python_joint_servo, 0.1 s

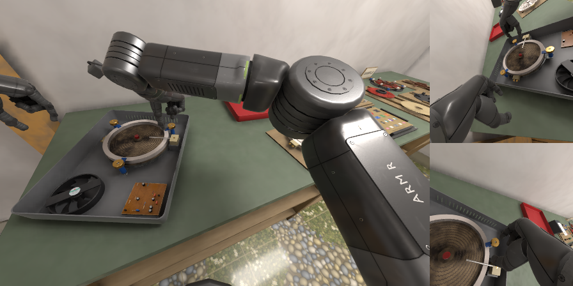R joints 127 0 -96 69 74 -93 91, 637 43 101, -1 0 -100, 91 -41 -1, 27, tips 15 18 125, 15 76 126, 6 43 74, -10 40 66, -21 39 60. L joints 104 50 -49 63 96 -96 -42, 625 367 133, 0 1 -100, -55 84 0, 27, tips 15 -18 125, 15 -76 126, 6 -44 75, -10 -40 66, -21 -39 59. Torso joints 102. Base. Head -12 28. Camera 238 -16 385, 69 -18 -70, -19 -98 6
right.servo_j([2.217, 0.003, -1.681, 1.212, 1.287, -1.615, 1.589])
right.gripper.move(0.027)
right.move_thumb(0.015, 0.018, 0.125)
right.move_index(0.015, 0.076, 0.126)
right.move_middle(0.006, 0.043, 0.074)
right.move_ring(-0.010, 0.040, 0.066)
right.move_little(-0.021, 0.039, 0.060)
left.servo_j([1.812, 0.881, -0.858, 1.103, 1.677, -1.676, -0.733])
left.gripper.move(0.027)
left.move_thumb(0.015, -0.018, 0.125)
left.move_index(0.015, -0.076, 0.126)
left.move_middle(0.006, -0.044, 0.075)
left.move_ring(-0.010, -0.040, 0.066)
left.move_little(-0.021, -0.039, 0.059)
torso.move(0.102)
base.move(0.000, 0.000, 0.000)
head.move(-0.201, 0.481)

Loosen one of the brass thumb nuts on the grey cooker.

right.servo_j([2.210, 0.003, -1.711, 1.198, 1.286, -1.585, 1.605])
right.gripper.move(0.026)
left.servo_j([1.812, 0.881, -0.858, 1.105, 1.678, -1.676, -0.733])
left.gripper.move(0.026)
left.move_index(0.015, -0.075, 0.126)
left.move_little(-0.021, -0.039, 0.060)
